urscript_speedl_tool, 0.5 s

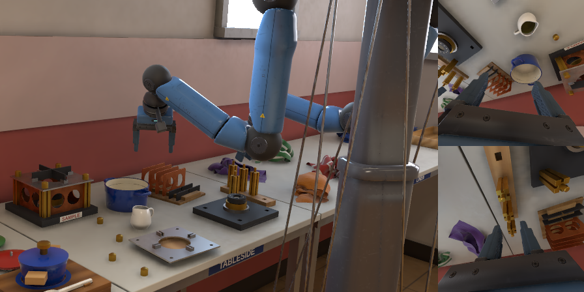R 119 471 1895, -24 94 23, -69 0 -72, 37. L -158 385 1594, -4 91 42, -99 0 -10, 86. Base. Camera 613, 2 23 97, 100 -7 0

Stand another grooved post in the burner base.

speedl(in_tool([0.006, -0.004, 0.017, 0.00, -0.02, 0.00]), a=5) # right
rq_move(155) # right
speedl(in_tool([0.000, 0.000, 0.000, 0.00, 0.00, 0.00]), a=5) # left
rq_move(21) # left
set_base([0.000, 0.000, 0.000])
